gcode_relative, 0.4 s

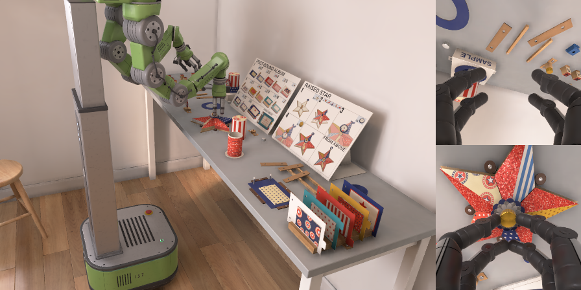R 481 -16 67, 0 0 -100, 37 93 0, 16, tips 18 -16 147, 18 17 147, -18 6 143, -18 -6 143. L 495 382 184, 52 22 -82, -45 89 -4, 56, tips 18 36 147, 18 -36 147, -18 -35 147, -18 36 147. Base. Camera -268 -1623 763, 38 81 -44, 91 -41 4

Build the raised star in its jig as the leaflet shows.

T1 G91 G1 X-0.4 Y-2.2 Z-0.8 A0.0 B0.0 C-6.0 S1.4
T1 M100 (thumb) 0.8 1.8 -1.1
T1 M100 (index) 0.0 -1.0 0.1
T1 M100 (middle) 0.0 -1.6 -0.3
T1 M100 (ring) 0.0 1.8 -0.9
T2 G91 G1 X0.0 Y0.0 Z0.0 A0.0 B0.0 C0.0 S56.4
